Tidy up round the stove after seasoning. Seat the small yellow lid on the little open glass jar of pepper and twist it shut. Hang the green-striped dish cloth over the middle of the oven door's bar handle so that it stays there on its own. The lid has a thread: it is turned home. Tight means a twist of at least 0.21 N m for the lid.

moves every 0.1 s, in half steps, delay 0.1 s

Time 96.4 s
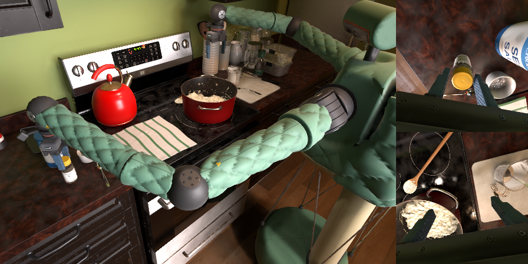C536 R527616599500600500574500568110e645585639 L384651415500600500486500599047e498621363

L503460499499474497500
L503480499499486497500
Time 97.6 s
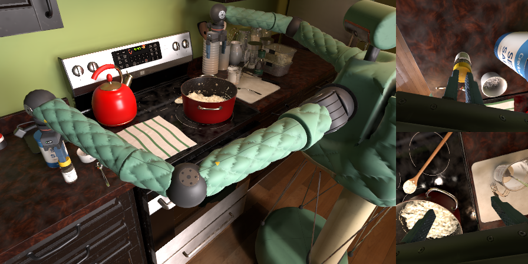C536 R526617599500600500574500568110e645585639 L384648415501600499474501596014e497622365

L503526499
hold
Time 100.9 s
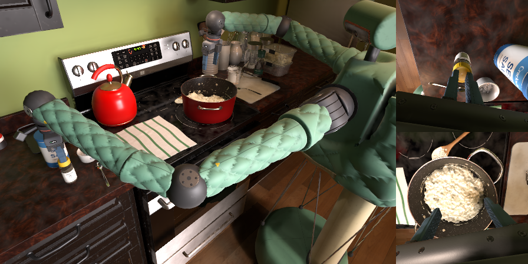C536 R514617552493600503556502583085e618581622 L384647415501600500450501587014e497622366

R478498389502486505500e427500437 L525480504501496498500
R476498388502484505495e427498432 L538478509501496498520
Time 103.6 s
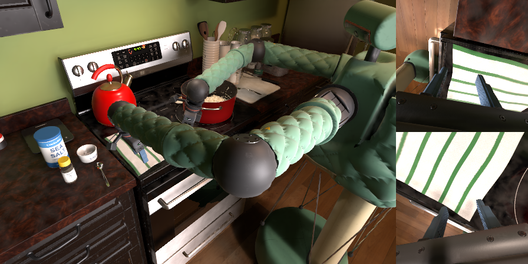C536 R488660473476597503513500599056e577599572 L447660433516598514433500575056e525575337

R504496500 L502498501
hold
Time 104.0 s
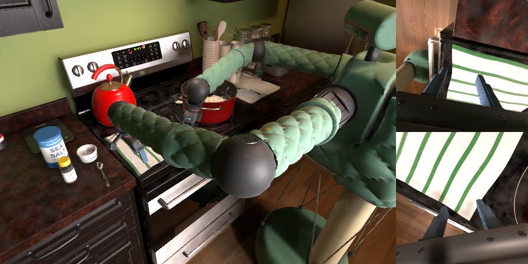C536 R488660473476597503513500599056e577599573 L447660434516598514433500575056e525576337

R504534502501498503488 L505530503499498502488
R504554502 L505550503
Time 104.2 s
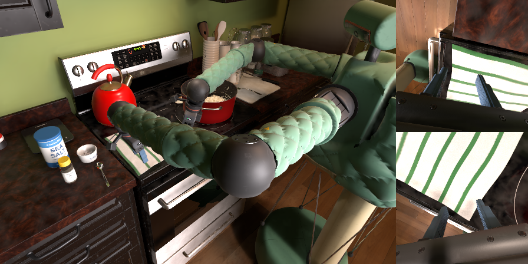C536 R488662473475597504513500599043e577600573 L447662434516598514433500575056e524577338

R503558504500500500500e494538490 L504554502499498502500
R504544502e492526485 L502544501
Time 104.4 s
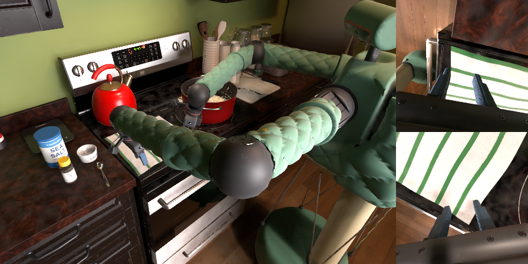C536 R488668473475597503512500599044e577604573 L448668434515598513433500574044e523578338

R504526500 L503524499e485522508
R505510498 L504508500
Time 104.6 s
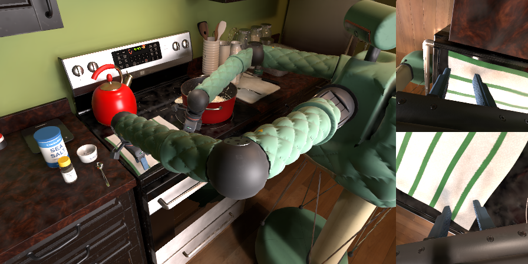C536 R488673473475597503512500599044e577605573 L447673434515598513432500574044e523579339

hold
hold
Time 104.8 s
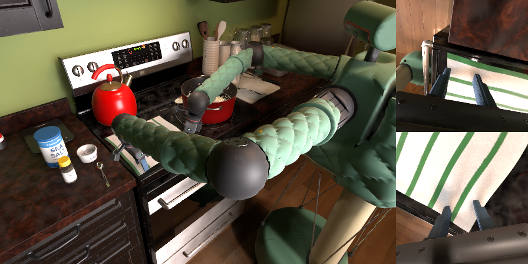C536 R488673473475597503513500599044e577604573 L448673434515598513432500574044e522579339

hold
R502502501500500500490 L501502498500500500490
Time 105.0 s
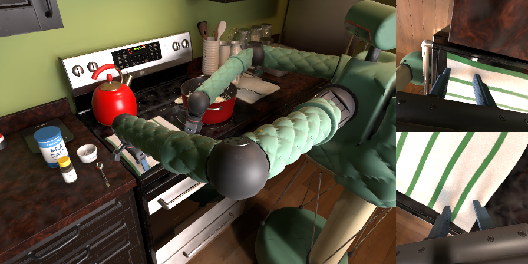C536 R488673473475597503512500599044e577604573 L448673434515598513432500574044e522579339

R503502499500500500490 L501502498500500500490
R504502500500500500490 L499502497500500500490
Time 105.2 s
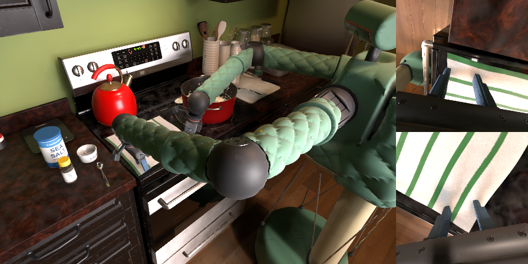C536 R488673473475597503512500599044e577604573 L447673434515598513432500574035e522579339

L499502497500500500490
R507502499 L499502497500500500490
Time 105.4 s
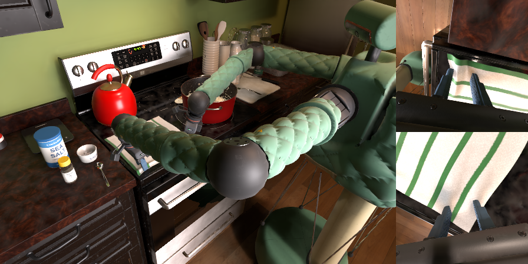C536 R488673473475597503512500599041e577604573 L447673434515598513432500574025e522579339

R507502499500500500490 L501502498500500500490
R507502499500500500490 L499502497499500502490
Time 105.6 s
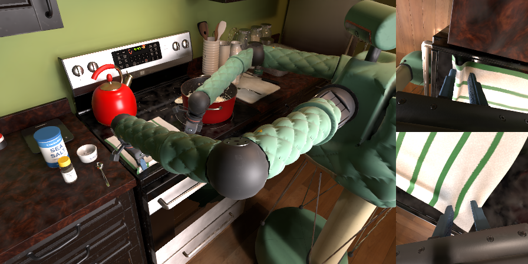C536 R489673473475597503513500599031e577604573 L447673434515598513432500574015e522579339

R506502501500500500490 L500502496499500502493
R506502501500500500490 L502502496500500500493
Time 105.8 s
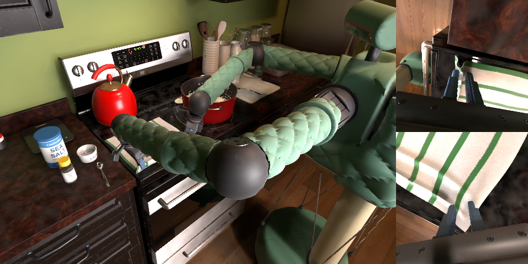C536 R489673473475597503513500599021e577604573 L447673434515598513432500574006e522579339

R504502502500500500490
R502502501501500498493 L501502498500500500495
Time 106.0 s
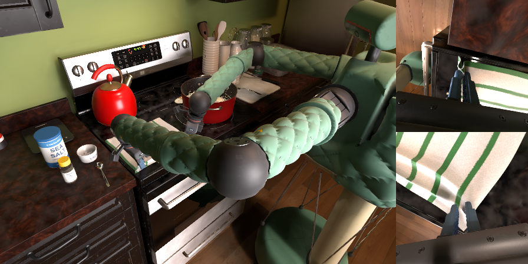C536 R489673473475597503513500599011e577604573 L447673434515598514432500574005e522579339

R502502501501500498494
hold
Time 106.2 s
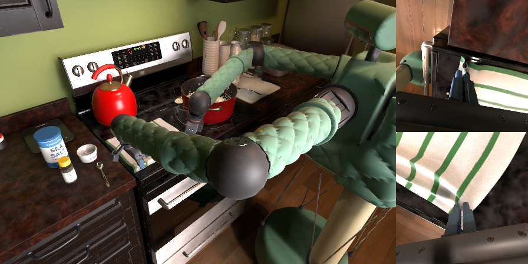C536 R489673473475597503513500599003e577604573 L447673433515598514432500573002e522579339

hold
R502492501 L503494499
R502480501 L503482499
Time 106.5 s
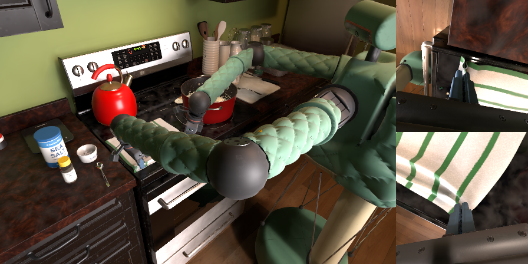C536 R489673473475597503513500599002e577604573 L447673433515598514432500574002e522579339

R502458501 L504458500
R505436498 L510434498
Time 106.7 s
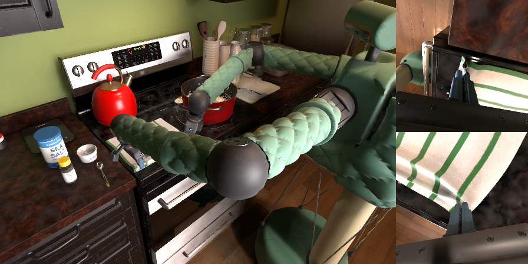C536 R489671473475597503513500599002e577603573 L446672433515598513432500573002e523578338

R511414497501500503500 L517410498
R515402492 L522398493
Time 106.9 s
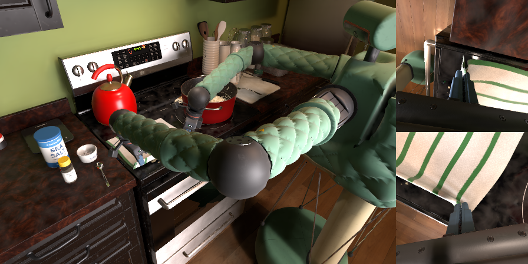C536 R489664473475597503513500599002e578599573 L447664433515598513432500573002e526575337

R523390487501500503500e499450486 L524388488503500499500
R528392481e499448484 L529392484
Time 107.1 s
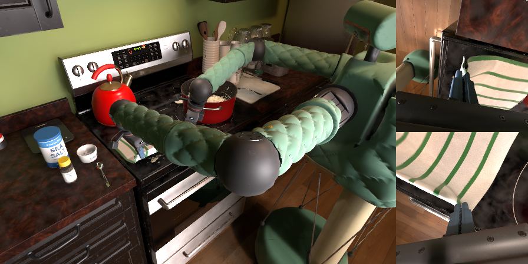C536 R490653472474597503513500599002e578593574 L450653433514598513432500573002e530570335

R535390480501500503500e505448491 L536392483502500496500
R543396482500500504500e506452494 L542396484502500496500
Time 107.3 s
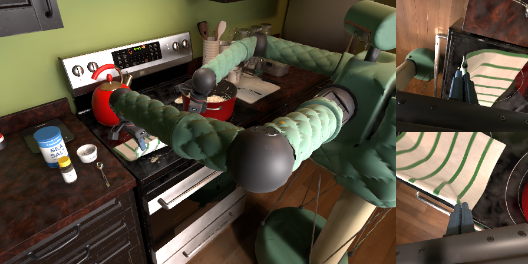C536 R493642470473596504512500599002e579587573 L453642431515598515432499573002e534566333

R554400488e511452501 L549398488502500496500
R564406491501500503500 L558404492502500496500
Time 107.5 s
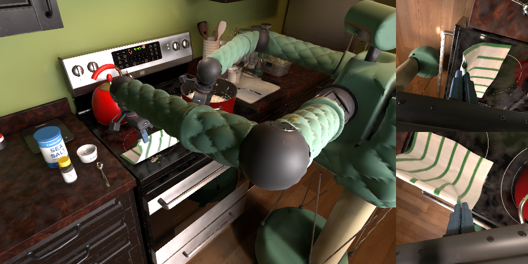C536 R498631468472596504512500599002e581581574 L457632429516598515432500573002e540562332

R574416496501500503500 L571416499503502495500
R580430504500500504500 L576428506
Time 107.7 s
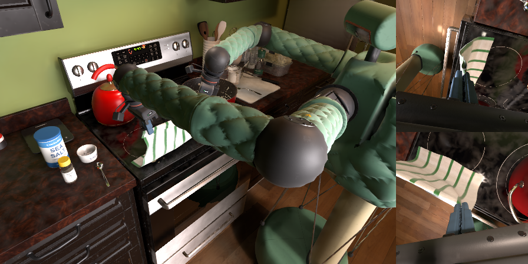C536 R505622467471595504512500599002e583576576 L463622429517597516432500573002e545559330

R586446516 L584446517504500497500e532480490
R589464529501500503500 L587464528504500497500e524486493
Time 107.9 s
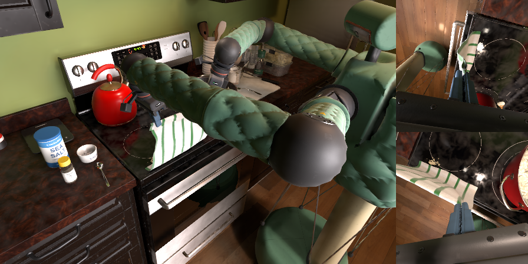C536 R513615468469595504512500599002e586573581 L471615430518597517433500574002e550556328

R592482544501500503500 L591482541502500496500e514492496
R592500553 L588498551502500496500e503498499
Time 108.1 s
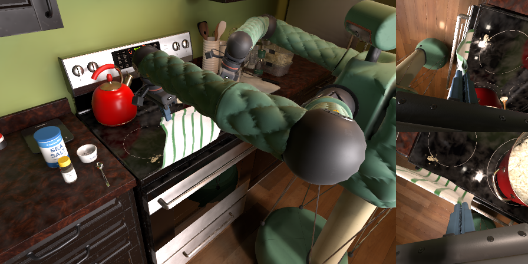C536 R523612472467594504512500599002e591571587 L480612433519597518432499574002e553554327

R590514557500500500500 L585512554502500496500e495502502
R585524554502500501500 L582522555504500497500e489506503
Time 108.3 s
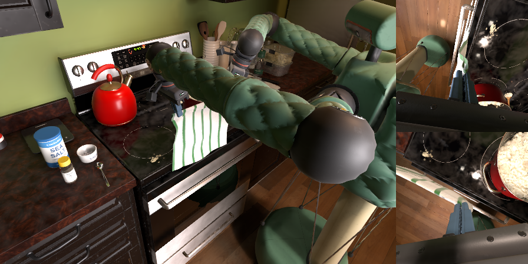C536 R532613477467594504512500599002e595572595 L489613438520596518432500574002e554554327

R573536546502500501500 L571536546504500497500e484508505
R557548537 L556548536
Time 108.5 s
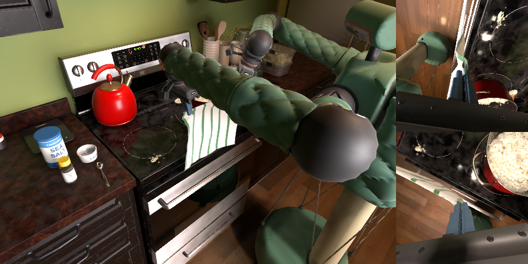C536 R540616483466594504512500599002e599573601 L497616444520596519432500574002e554554327

R541562529 L539562525
R530568520500500500500 L526568519
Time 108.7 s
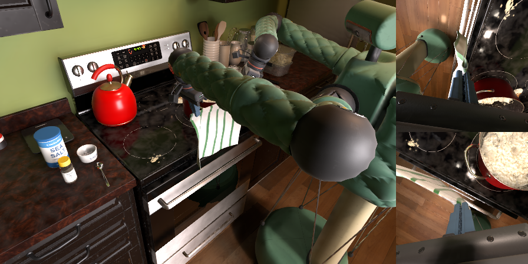C536 R545621487466594504512500599002e602577605 L503621447521596520432500574002e552555327

R520562513 L517564511
R514548507 L511550508
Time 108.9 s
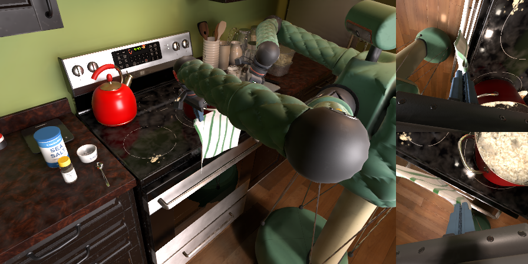C536 R547629488465594504512500599002e602581607 L505629449522596520433500574002e550556328

R511534506 L509536505
R510518503 L505520503
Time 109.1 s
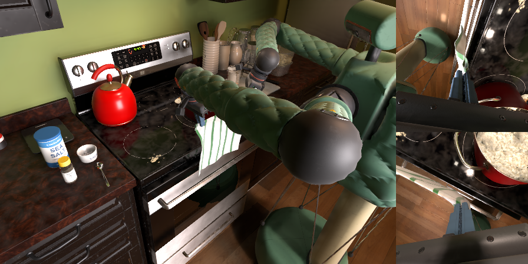C536 R548634489465594504512500599002e602583608 L505634450522596520432500574002e549557328

R506506501 L504510500
L503502499
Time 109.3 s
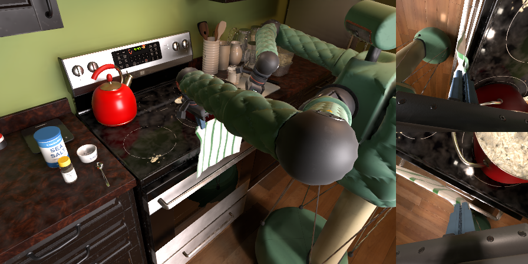C536 R549636489465594504512500599002e602584608 L506636450521596520432500574002e549557328

hold
L500496500
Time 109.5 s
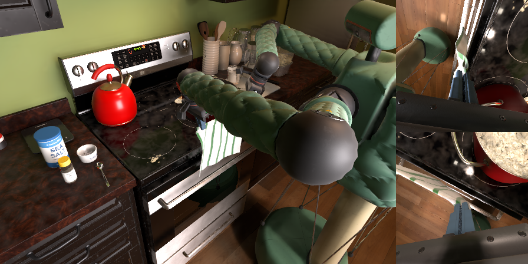C536 R549636489465594504512500599002e602584608 L506636450521596520432500574002e549557328

hold
hold
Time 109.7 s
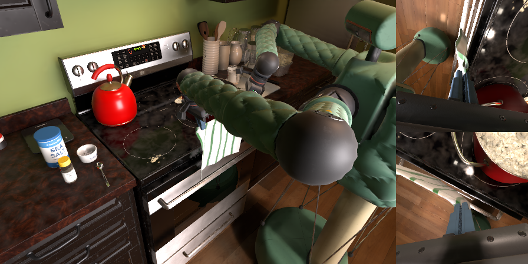C536 R549636489466594504512500599002e602584608 L506636450521596520432500574002e548557328

hold
hold
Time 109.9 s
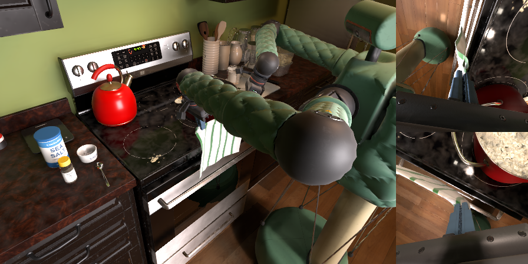C536 R549636489466594504512500599002e602584608 L506636450521596520432500574002e548557328

hold
hold
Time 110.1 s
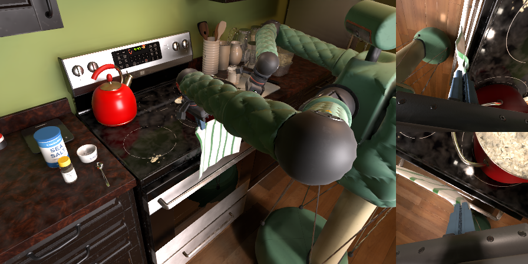C536 R549636489466594504512500599002e602584608 L506636450521596520432500574002e549557328

hold
hold
